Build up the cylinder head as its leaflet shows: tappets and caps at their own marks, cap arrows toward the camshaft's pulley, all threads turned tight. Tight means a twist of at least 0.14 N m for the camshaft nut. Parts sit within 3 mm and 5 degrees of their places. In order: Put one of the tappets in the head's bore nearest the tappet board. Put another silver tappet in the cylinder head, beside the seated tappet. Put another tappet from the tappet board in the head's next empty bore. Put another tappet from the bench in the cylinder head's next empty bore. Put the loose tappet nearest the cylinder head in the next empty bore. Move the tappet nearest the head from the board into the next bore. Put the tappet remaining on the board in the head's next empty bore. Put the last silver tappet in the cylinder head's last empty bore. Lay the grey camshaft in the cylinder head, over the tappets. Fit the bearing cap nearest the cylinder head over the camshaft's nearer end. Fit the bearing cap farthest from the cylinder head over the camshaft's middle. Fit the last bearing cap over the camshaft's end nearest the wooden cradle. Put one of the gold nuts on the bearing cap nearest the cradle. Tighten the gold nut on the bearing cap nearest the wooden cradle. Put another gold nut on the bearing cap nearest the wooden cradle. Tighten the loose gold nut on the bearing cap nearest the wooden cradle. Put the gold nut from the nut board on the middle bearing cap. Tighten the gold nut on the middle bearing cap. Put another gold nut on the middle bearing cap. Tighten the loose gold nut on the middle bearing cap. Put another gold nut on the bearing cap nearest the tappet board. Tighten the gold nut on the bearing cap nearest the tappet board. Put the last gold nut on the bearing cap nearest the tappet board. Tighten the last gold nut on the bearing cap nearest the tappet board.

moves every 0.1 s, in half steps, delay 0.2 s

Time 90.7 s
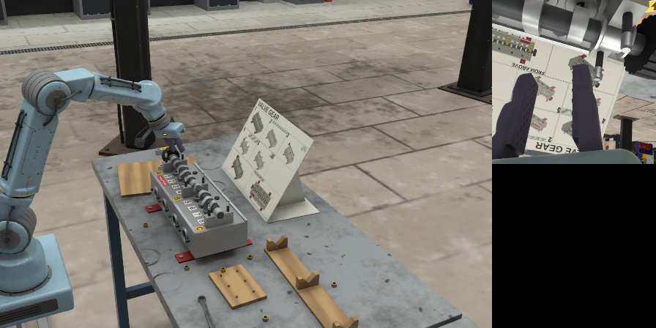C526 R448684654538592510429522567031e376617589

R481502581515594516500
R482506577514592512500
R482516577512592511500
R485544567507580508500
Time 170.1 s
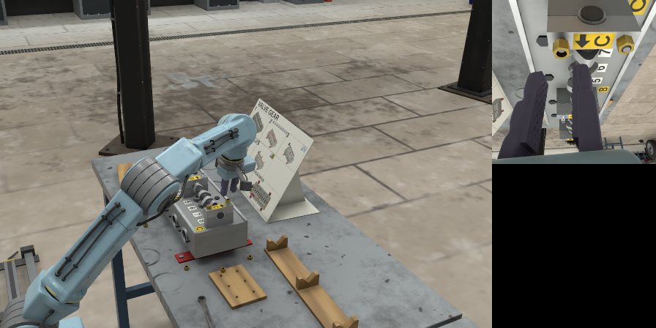C526 R491683578488598514424500435022e454637502

R502528499492500494500
R503530501
R503524503
R502512499
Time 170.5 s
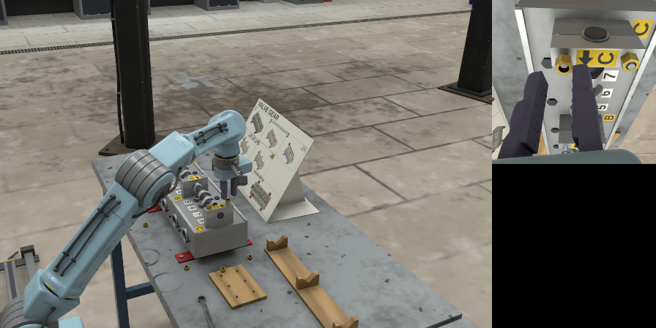C526 R491686577500600500423500436022e451636507

hold
hold
hold
R501500502500500500478
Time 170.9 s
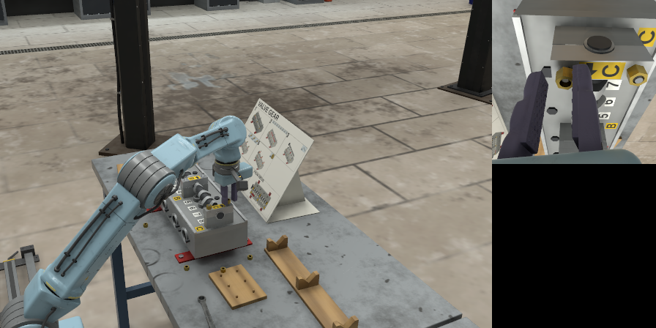C526 R492689578500600500423500436022e452637507

hold
hold
R500500500
hold
hold
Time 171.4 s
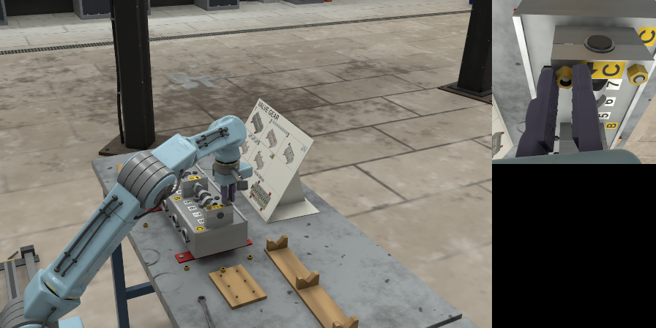C526 R492689578500600500423500436013e452637507

R500500500500508500500
R499500503500526500500
R499500504500552500500e499502503
R499500504500578500500
